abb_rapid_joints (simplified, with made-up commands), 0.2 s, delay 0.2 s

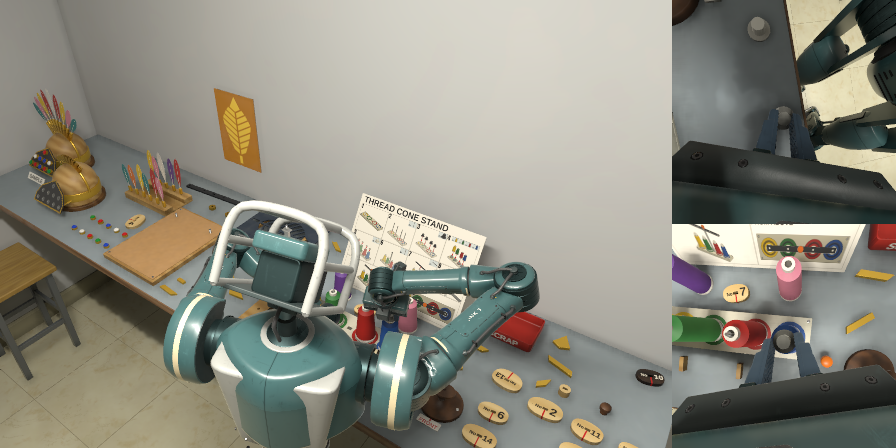R joints 111 40 -110 133 -109 78 98, 402 -132 160, 43 -3 -90, -5 -100 1, 27. L joints 91 13 -115 119 -89 46 -31, 227 -55 35, -28 -32 -91, -74 67 -1, 16. Torso joints 407. Base. Camera -644 -302 1204, 78 23 -58, 27 -96 -2
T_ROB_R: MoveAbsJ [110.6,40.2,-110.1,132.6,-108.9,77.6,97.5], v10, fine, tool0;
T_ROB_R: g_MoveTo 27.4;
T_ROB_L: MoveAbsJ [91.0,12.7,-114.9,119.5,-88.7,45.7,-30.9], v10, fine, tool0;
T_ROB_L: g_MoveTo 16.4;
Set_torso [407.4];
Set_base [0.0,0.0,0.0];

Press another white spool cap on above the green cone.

T_ROB_R: MoveAbsJ [112.7,41.1,-108.0,132.5,-105.2,78.7,95.2], v100, fine, tool0;
T_ROB_R: g_MoveTo 34.4;
T_ROB_L: MoveAbsJ [94.2,15.9,-111.2,119.9,-83.5,48.3,-31.6], v150, fine, tool0;
T_ROB_L: g_MoveTo 0.0;
